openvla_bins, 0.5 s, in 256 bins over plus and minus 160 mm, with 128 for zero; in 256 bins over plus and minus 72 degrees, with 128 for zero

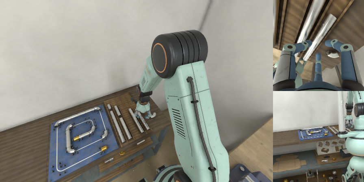R 44 173 776, 0 71 71, 88 -33 33, 43, tips 0 -30 146, 25 15 146, -26 15 146. Base. Camera 1528, 0 -70 -71

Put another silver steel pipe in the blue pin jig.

130 144 136 128 129 129 77 128 128 128 128 128 128 128 128 128 128 128 128
